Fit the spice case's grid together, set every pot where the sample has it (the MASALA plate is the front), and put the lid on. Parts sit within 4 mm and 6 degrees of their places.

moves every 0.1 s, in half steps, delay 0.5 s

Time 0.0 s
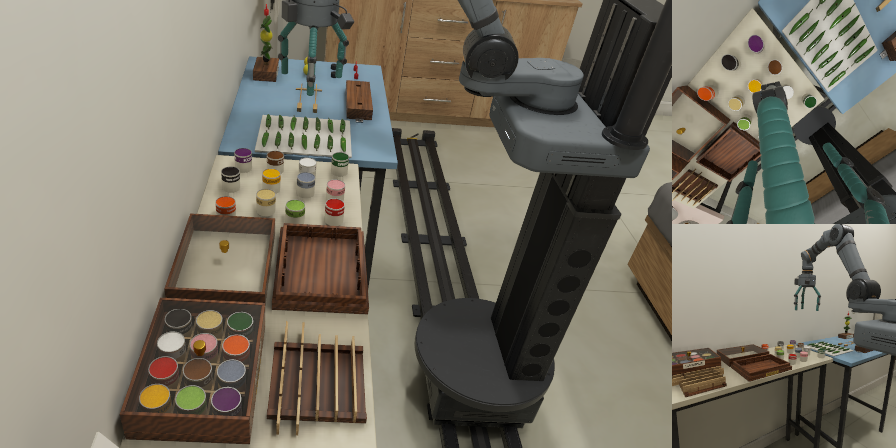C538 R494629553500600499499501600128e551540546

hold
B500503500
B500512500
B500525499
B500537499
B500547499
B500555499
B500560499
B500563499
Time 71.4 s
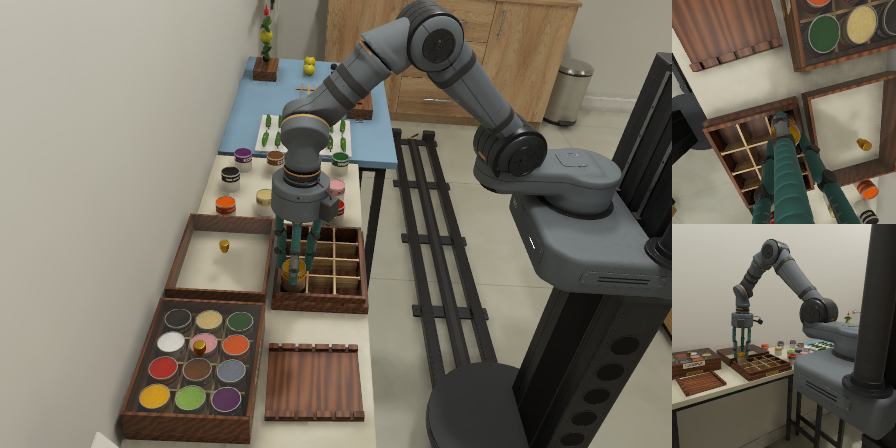C538 R493682451498600497413497451043e540570464

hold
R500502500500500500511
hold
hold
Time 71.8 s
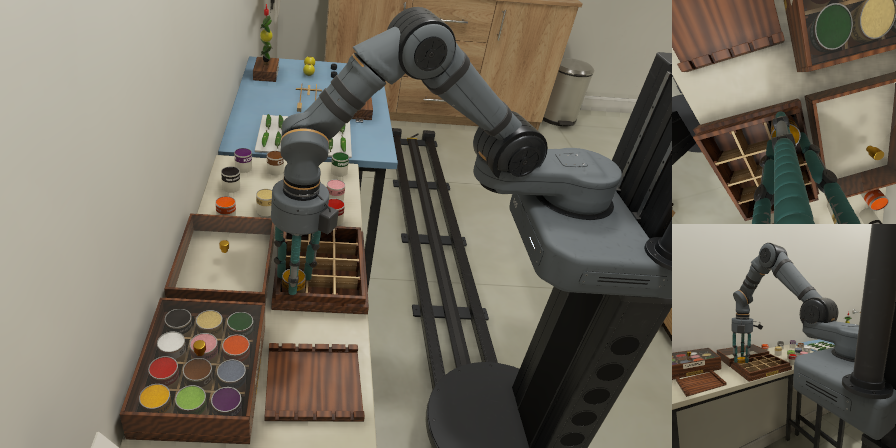C538 R493687451498600497413497451043e537572464

hold
hold
hold
hold
hold
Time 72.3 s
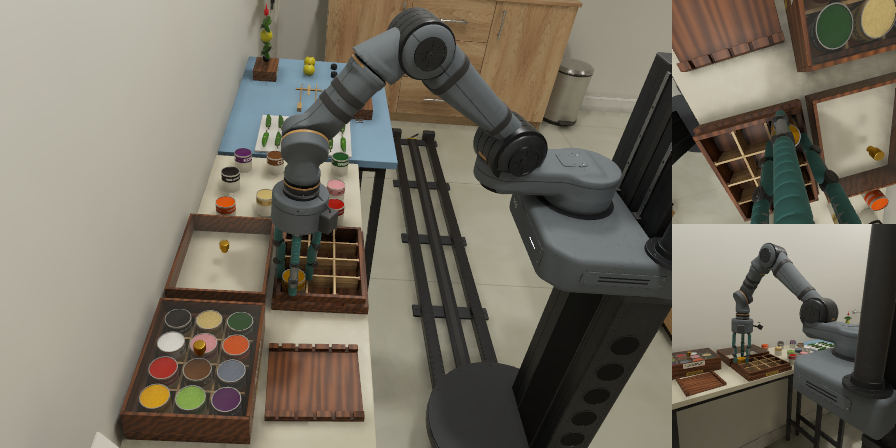C538 R493687451498600497413497451052e537573464

R500480500
R500462500
R500458500
R500464500
R500480500
hold
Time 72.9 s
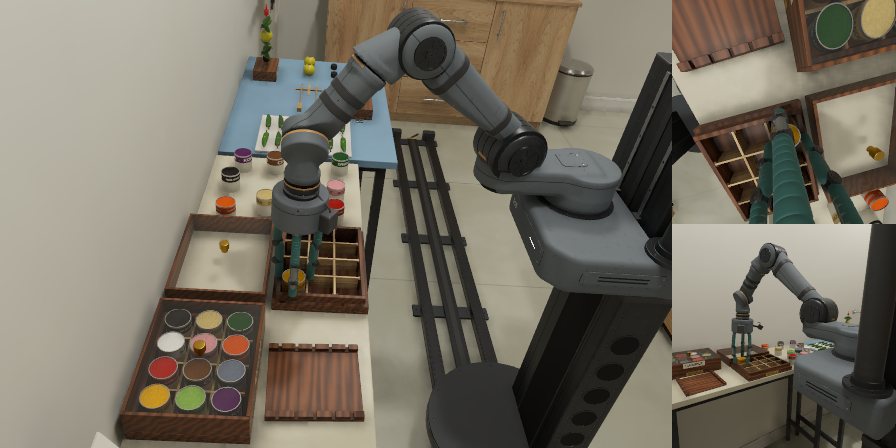C538 R493687451498600497413497451055e537573464

R500500500
hold
B500499500
B500493500
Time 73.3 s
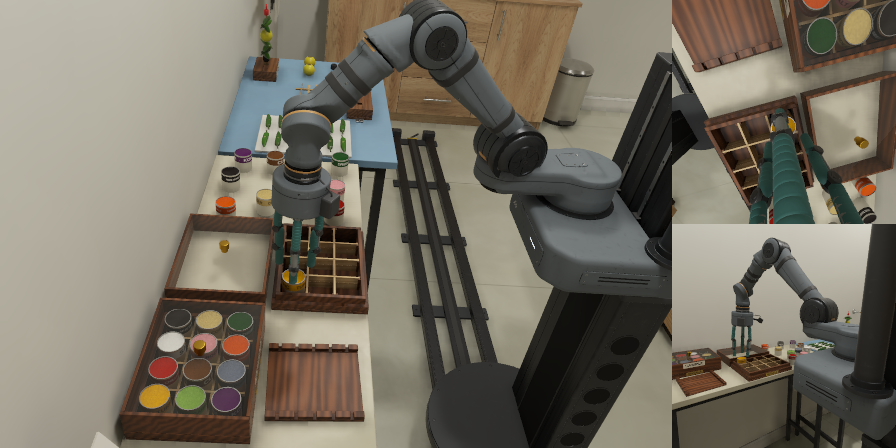C538 R493678451497600497413496451054e541569465

B500481500
B500468500
B501456499
B501447499
B500441499
B500438500
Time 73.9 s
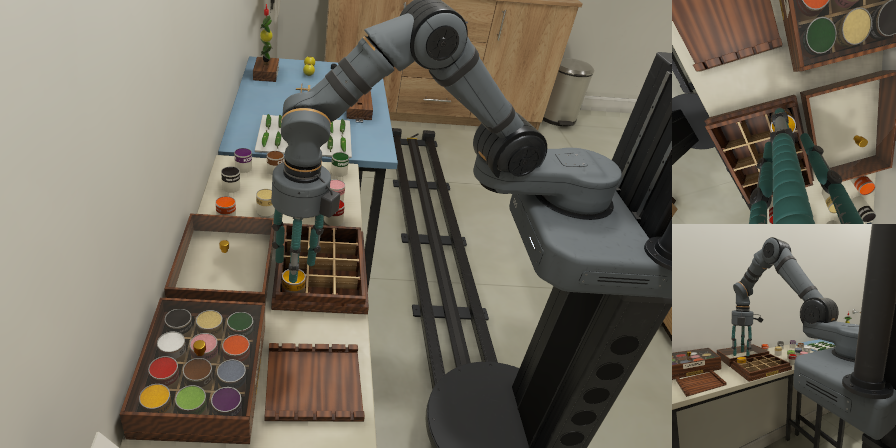C538 R493678452498600498413497451055e541568466

B501438500
B501441500
B501448499
B501457499
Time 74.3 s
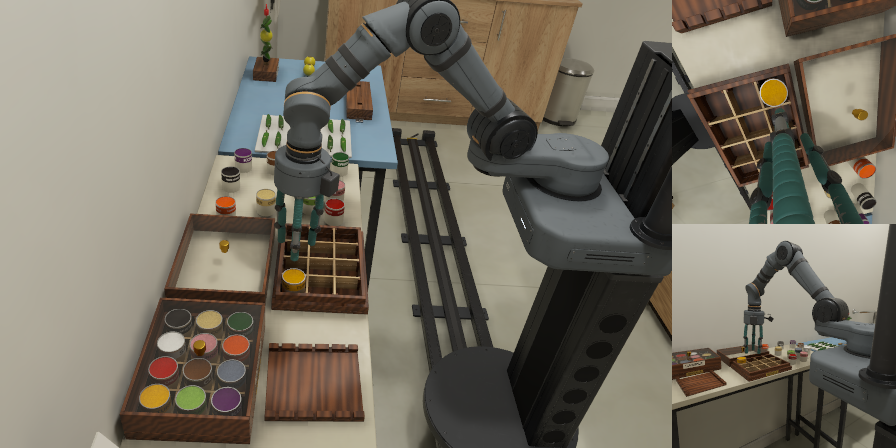C538 R492678470498600498413497451055e541568484

B500468500
B500482500
hold
hold
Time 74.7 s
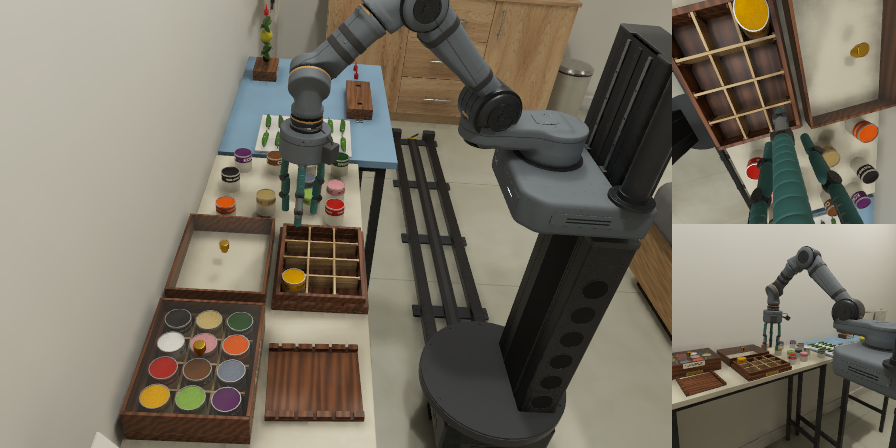C538 R492678498498600497413497451054e541568511

hold
hold
hold
hold
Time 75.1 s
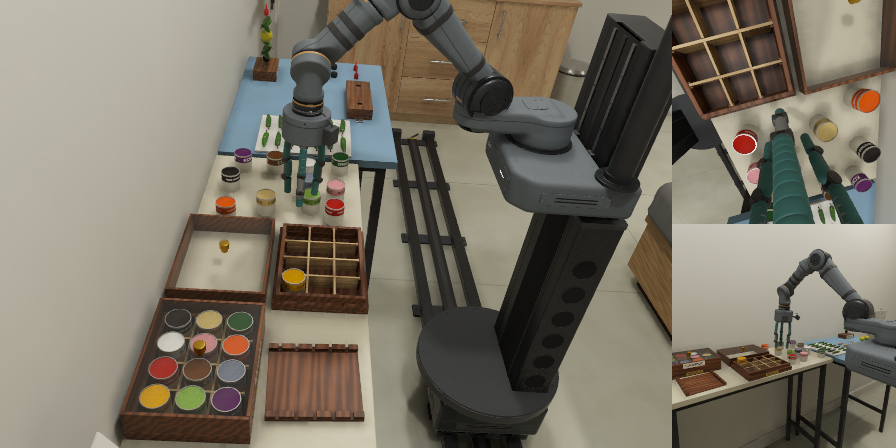C538 R492678513498600497413496452054e541568526

hold
R496500500500516500500
R494500502500534498500
R492502502502540498500
